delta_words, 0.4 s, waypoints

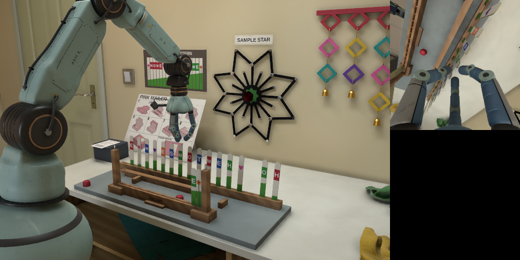R -55 324 1216, 2 100 -2, 58 1 82, 18, tips 0 -17 147, 14 8 146, -15 8 147. Base. Camera 522, 0 24 97, 100 2 0

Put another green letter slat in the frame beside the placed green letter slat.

R left 2 down 50 away 9 tipaway 1 tipleft 1 open 1t500499499i500500500m499500499 B500500500
